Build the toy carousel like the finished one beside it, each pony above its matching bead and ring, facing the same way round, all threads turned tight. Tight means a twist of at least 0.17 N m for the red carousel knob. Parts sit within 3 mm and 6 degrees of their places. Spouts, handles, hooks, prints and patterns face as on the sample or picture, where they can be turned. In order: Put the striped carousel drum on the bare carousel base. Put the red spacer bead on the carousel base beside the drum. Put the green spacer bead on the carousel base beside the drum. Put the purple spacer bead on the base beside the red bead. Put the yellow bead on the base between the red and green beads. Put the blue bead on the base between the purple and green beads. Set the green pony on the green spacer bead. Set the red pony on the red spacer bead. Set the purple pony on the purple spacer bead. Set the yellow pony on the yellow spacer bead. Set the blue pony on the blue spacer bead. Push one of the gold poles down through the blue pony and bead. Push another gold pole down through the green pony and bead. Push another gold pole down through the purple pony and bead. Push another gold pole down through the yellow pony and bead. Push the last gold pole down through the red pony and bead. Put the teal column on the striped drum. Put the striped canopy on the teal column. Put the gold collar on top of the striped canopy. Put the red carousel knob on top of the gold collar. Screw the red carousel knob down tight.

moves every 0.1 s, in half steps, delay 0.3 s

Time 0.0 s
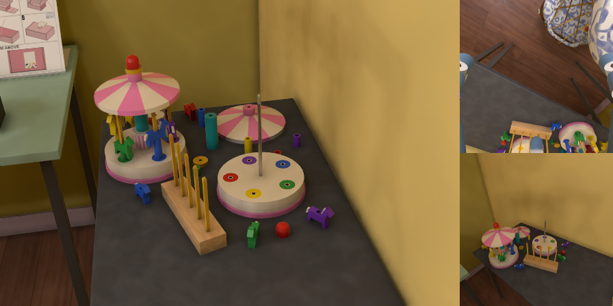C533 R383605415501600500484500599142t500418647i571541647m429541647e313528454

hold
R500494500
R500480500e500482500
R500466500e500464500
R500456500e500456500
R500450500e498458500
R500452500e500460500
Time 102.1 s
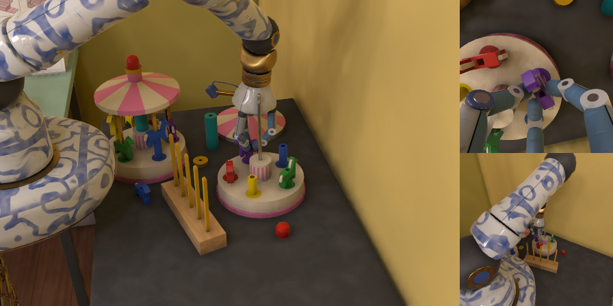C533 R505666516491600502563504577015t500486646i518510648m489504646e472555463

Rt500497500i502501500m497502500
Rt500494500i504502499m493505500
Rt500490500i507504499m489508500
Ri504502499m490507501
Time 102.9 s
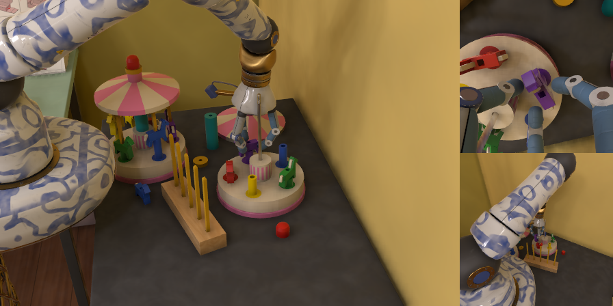C533 R505666516491600502563504577037t500474646i525514647m477512646e472555463

hold
R500484500t500498500i502501500m498501500
R500468500
R500450500
R500438502
R498438514
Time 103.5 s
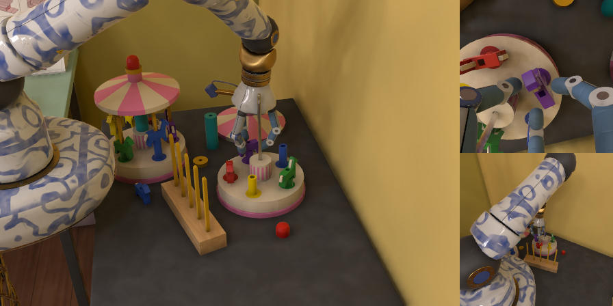C533 R505665516491600502563504577039t500472647i524514647m476514647e471554463

R493446529500502500500
R486462550500504500500e492490523
R481476570500504500500e500502538
R474488587498506498500e501506557
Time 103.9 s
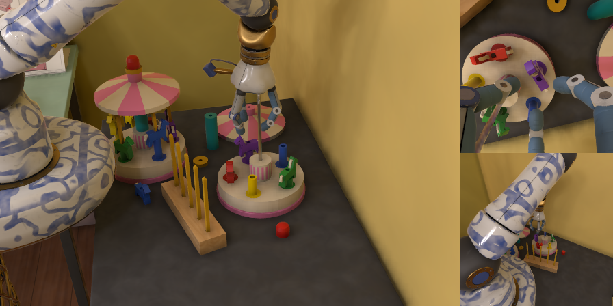C533 R504651519491600502563504577043t500471647i526515647m475515647e466546463

R469496594498508498500
R465498594498508498500
R461498593500508498500
R453498590501508496500
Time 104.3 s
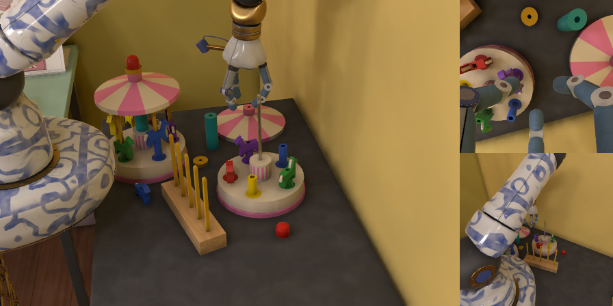C533 R499646535492600502567504575043t500471647i526515647m475515647e466547474

R446498584501508496500
R437498579500510498500
R428498569498510498500e478502551
R419498560499508496500
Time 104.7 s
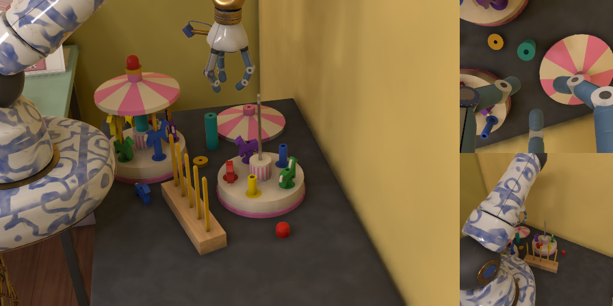C533 R490646556494600502571503570043t500471647i526515647m475515647e463549490

R415500551501508496500
R410504542500508498500
R407512534500508498500
R411526526500508498500
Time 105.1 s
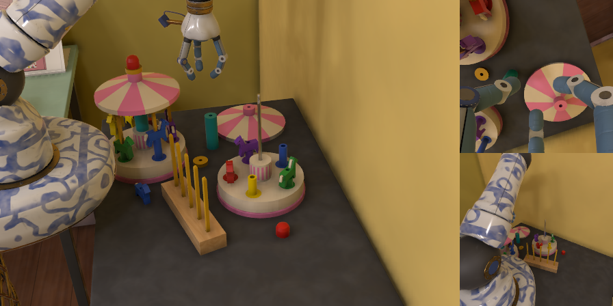C533 R473646571497600501576502565043t500471647i526515647m475515647e456548500

R414540521500508498500
R421552516500506498500
R421560512500504500500e479520539
R426562508500504500500e481524540
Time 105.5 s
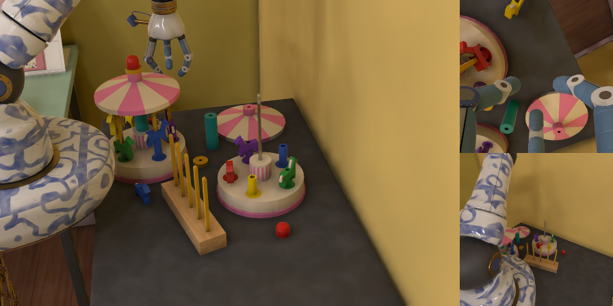C533 R453650578499600501580500560043t500471647i526515647m475515647e448546509

R436558506500506498500
R449544504
R463530502500502500500
R482516499
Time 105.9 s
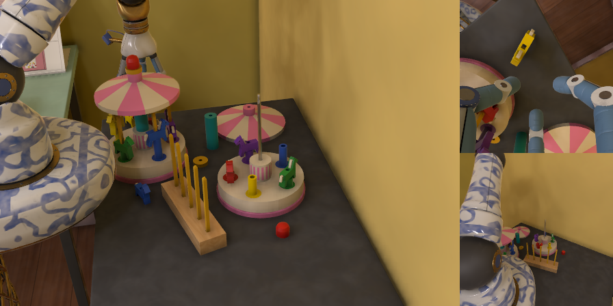C533 R436663581500600500583500556043t500471647i526515647m475515647e443551518

hold
hold
hold
R500504500
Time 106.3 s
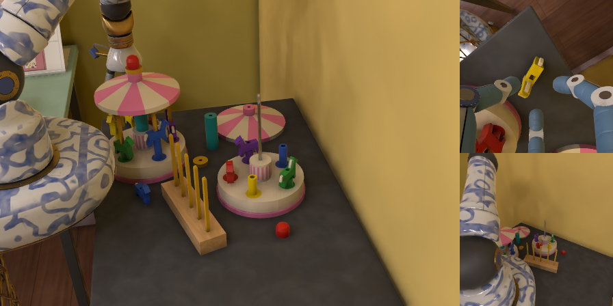C533 R430669581500600500583500555043t500471647i526515647m475515647e441553522

R500508500
R500514500500502500500
R498522500
R498536500
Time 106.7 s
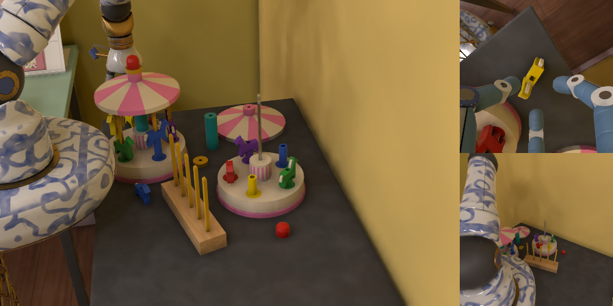C533 R430670581500600500583500555043t500471647i526515647m475515647e441553522

R500544500t500504500i497498500m503498500
R500536500t500506500i495497500m505497500
R500522500t500506500
Rt500506500i495497500m505497500
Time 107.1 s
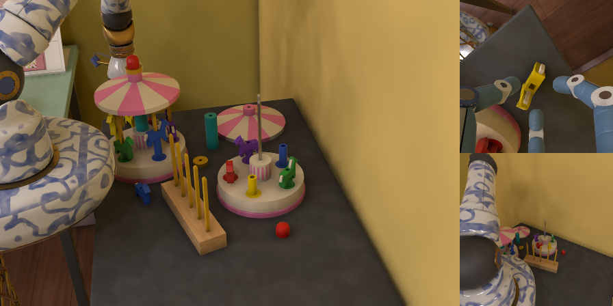C533 R430678581500600500584500554042t500471647i526515647m475514647e441558525

R500502500t500506500i495497500m505497500
R500500500t500506500i495497500m505497500
Rt500506500i495497500m505497500
Rt500501500i495497500m505497500
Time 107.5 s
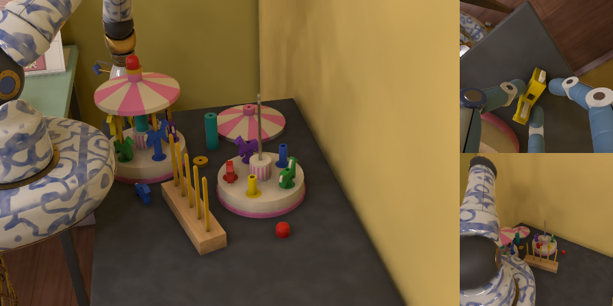C533 R430681581500600500584500554028t500479647i520511647m481511647e441559526

Ri495497499m500500499
R500496498t500500499i494496499
R503480496i495496499
R505460493502498500500t500504498i499498499m502498499
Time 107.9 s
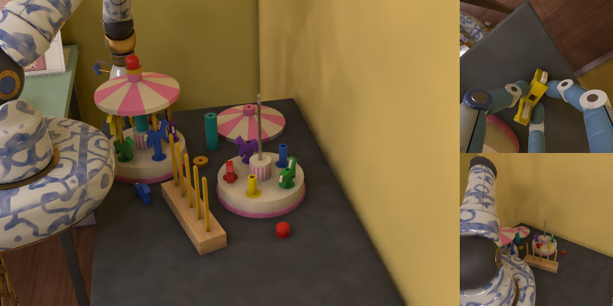C533 R430681581500600500584500554020t500481648i515510647m485509647e441559526

R508436489t500506498i498498498m505497499e510458465
R510416485500498500500i499498498
R515404484498496500500m503497499
R515398482498496500500i499497499m501497499
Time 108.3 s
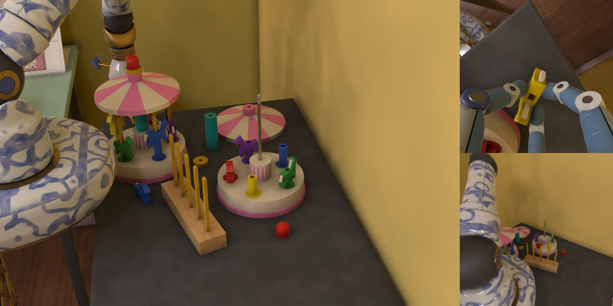C533 R430674580500600501584499555019t500481647i512508647m484510646e441556524

R515394480498496500500
R515394480498496502500
R515396480500496502500e495456442
R520400477500494500500
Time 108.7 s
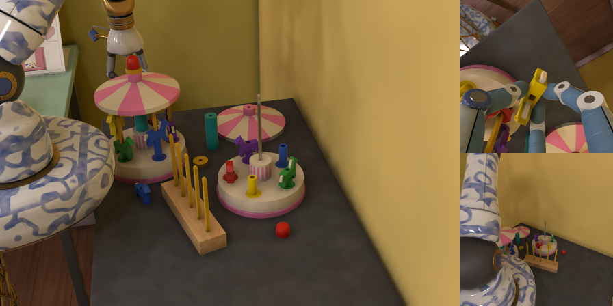C533 R434650576501600501582499558017t500482647i512509646m487509646e440540510

R528410466498492500500
R536426455498490502500
R548446443498486502500i500496499m500497499
R558466430498484500500
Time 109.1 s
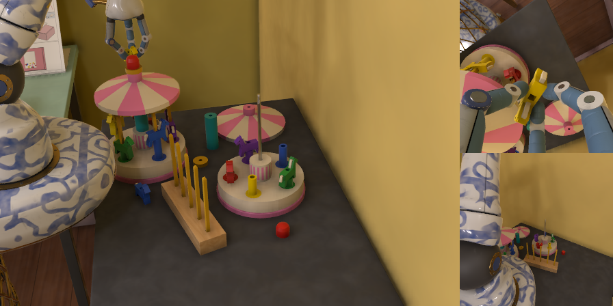C533 R438628570501600501579499561017t500482647i512509646m487509646e438530496

R563480423498484500500
R568490420498482500500
R568498416500480500500e503490442
R568504416500482500500
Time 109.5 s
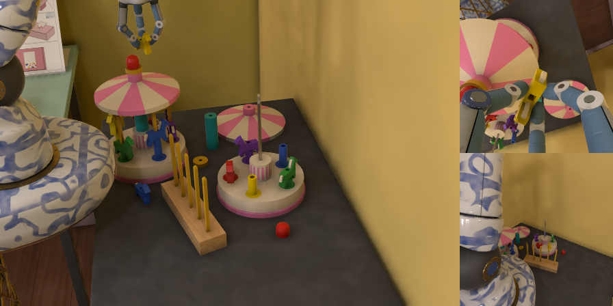C533 R450620555501600501572499570017t500481647i512508646m487509646e436523482

R568508418498482500500
R568510418498482500500
R568510416498482500500
R568510416498480500500
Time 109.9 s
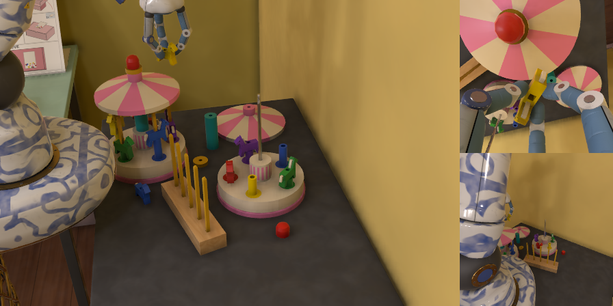C533 R464620539500600501562499578017t500481647i512508646m487509646e436521472

R568512420498480500500
R566512419498482500500e521514455
R566512417498482500500
R566516419500482500500
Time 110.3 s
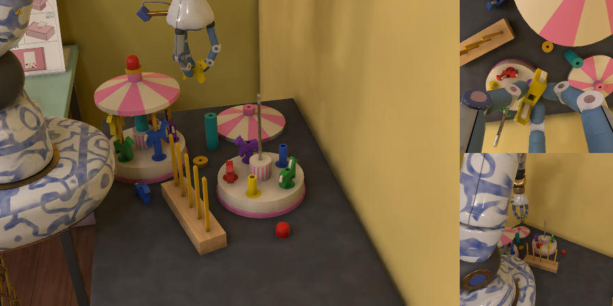C533 R481623518500600500548500588017t500481647i512508646m487509646e438522460

R560528429500484500500
R553544438498486498500
R541566450498490498500
R531582460498492498500
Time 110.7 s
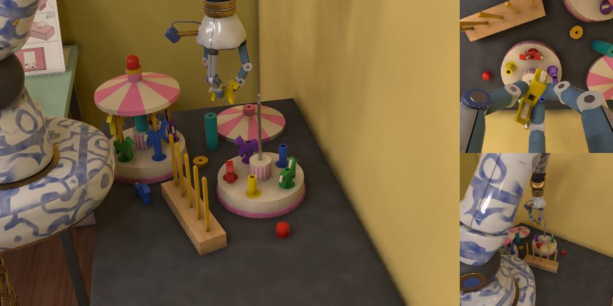C533 R495627500499600500536500593017t500481647i512508646m487509646e444527450

R525590472498494498500
R517586481500496500500
R510568485500496500500e536538492
R508550489e525528494
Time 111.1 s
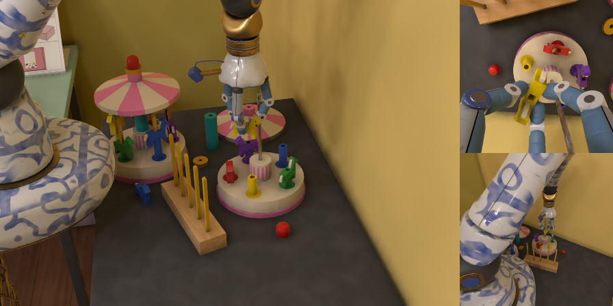C533 R503644491500600499529501596017t500481647i512508646m487509646e454535446

R505526495
hold
hold
hold
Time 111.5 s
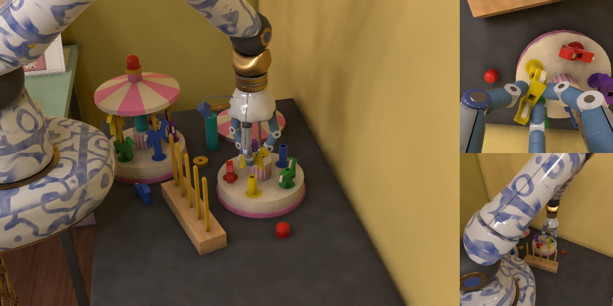C533 R505656488500600500527501596017t500481647i512508646m487509646e459541445

R500504500498502500500
R500510502494502501500
R502516502492504501500
R502520502492506501500
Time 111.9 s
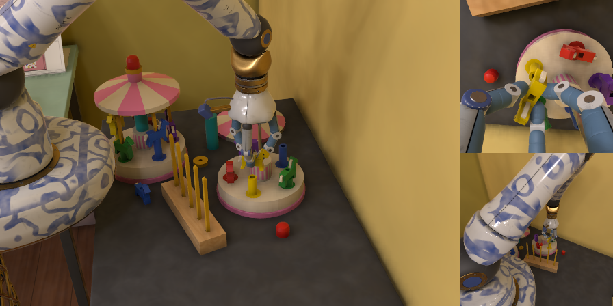C533 R505656488500600499528501596017t500481647i512508646m487509646e460542446

R500524502
R500526502498502500500
R500522500
R500516500
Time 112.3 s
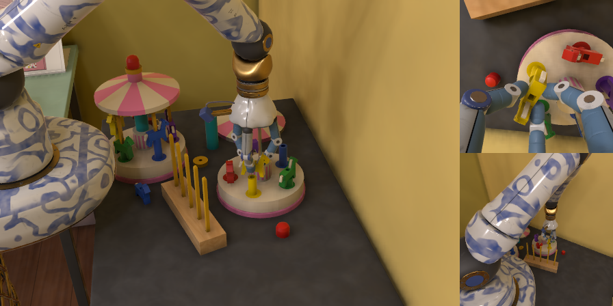C533 R505661489499600494531506595017t500481647i512508646m487509646e463544450

hold
Rt500504499i499498500m500498500
Rt500501500i500499500m500499500
Rt500499500i501500500m499500500
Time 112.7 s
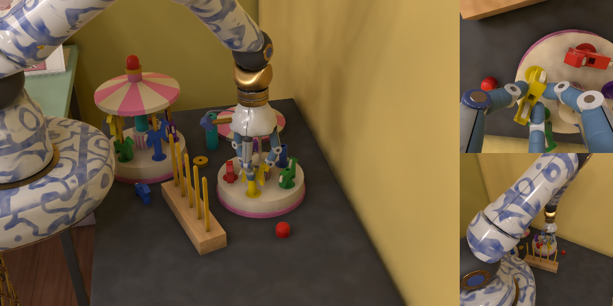C533 R505664489499600493531506595017t500481647i512508646m487509646e465546451

Rt500499500i502501500m499501500
Rt500498499m498501500
Rt500498499i503501500m497502500
Rt500495499i506503500m494503500
Rt500493499i509505500m492504500
Rt500495500m493503501
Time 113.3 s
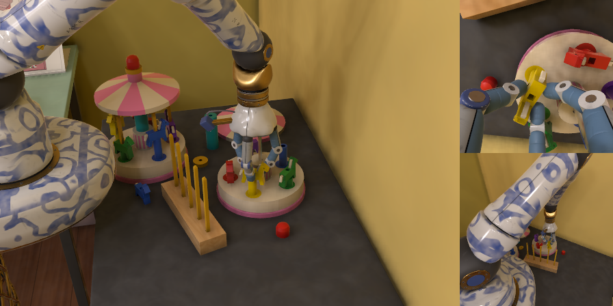C533 R505664489499600493531506595021t500479647i514509646m485510646e465546451

hold
Ri503501500
hold
Rm499500500
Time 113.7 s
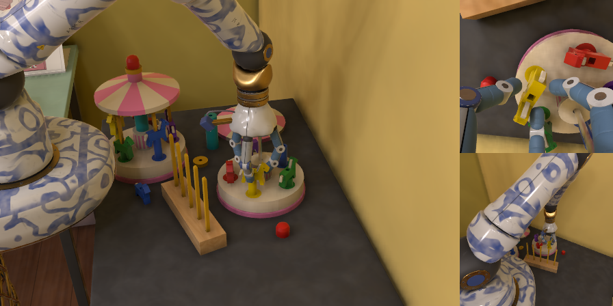C533 R505664489499600493531506595037t500473647i522514646m478514646e465546451

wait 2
R500484500
R498466500t500498500i502501500m498501500
R498446500
R500432500
R500426500500500502500e469470489
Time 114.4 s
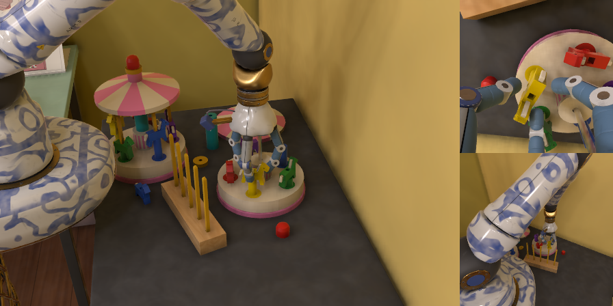C533 R505662489499600493531506595039t500472647i524514646m476514647e463544450

R500428500e469472489
R500440500e475476494
R500456500
R500478500
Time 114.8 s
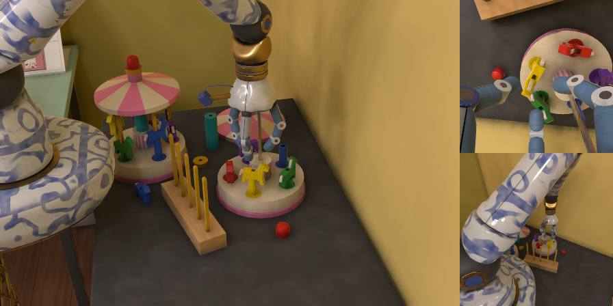C533 R505647489499600493531507595043t500471647i526515646m475515647e456537448

R500494498
hold
hold
B499500500
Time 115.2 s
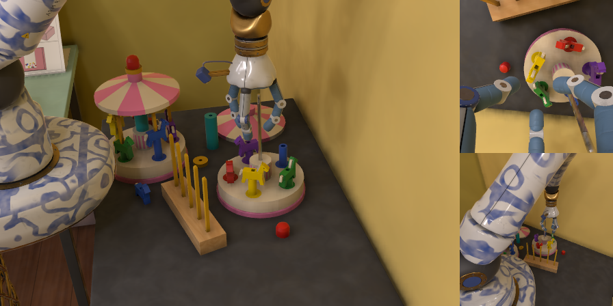C533 R505639489499600493531507595043t500471647i526515646m475515647e453534448

B490501500
B475501500
B461502500
B454502500
B455503500
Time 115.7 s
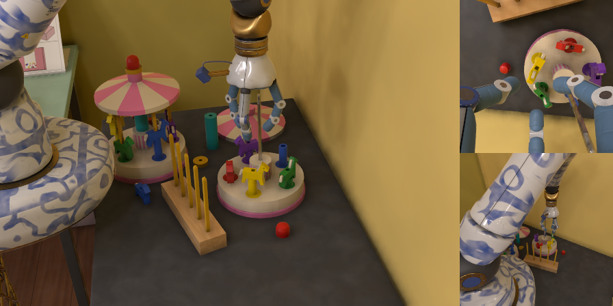C533 R503640488498600493531507595043t500471647i526515646m475515647e448534447

B465502501
B480501501
hold
R504502501
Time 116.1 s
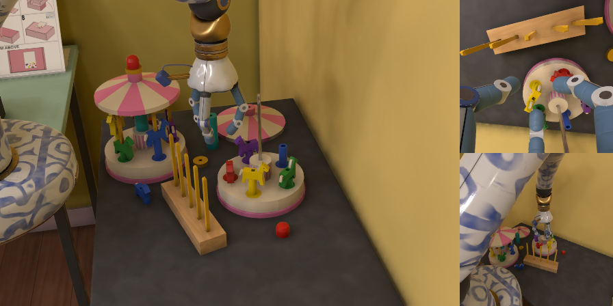C533 R483639486499600493531507595043t500471647i526515646m475515647e430534445

hold
hold
hold
hold
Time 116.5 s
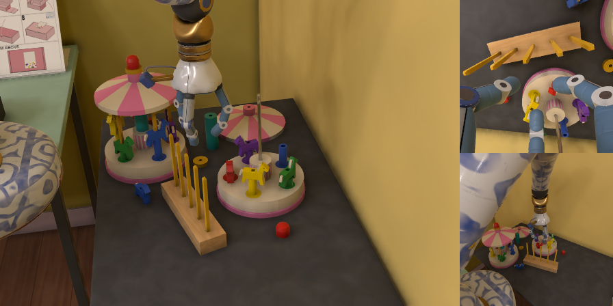C533 R480639486499600493531507595043t500471647i526515646m475515647e428534445

R481498505502494500500
R460496512504488501500
R440494521504482501500
R425496526506478501500
